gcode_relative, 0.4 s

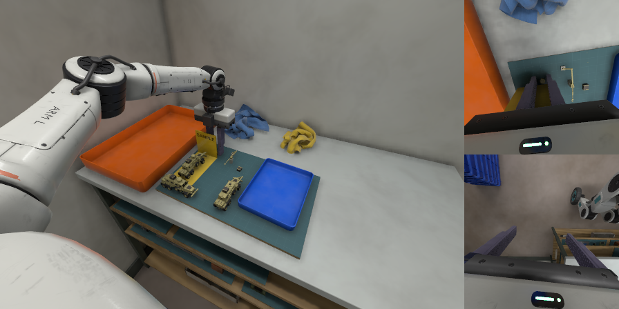R 171 -603 244, 0 0 -100, 0 100 0, 128. L 592 409 27, 0 0 -100, 9 -100 0, 26. Base. Head 33 39. Camera 142 47 466, 65 43 -63, 55 -84 0

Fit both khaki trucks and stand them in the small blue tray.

T2 G91 G1 X-0.1 Y-0.4 Z-3.8 A0.0 B0.0 C0.0 S0.1
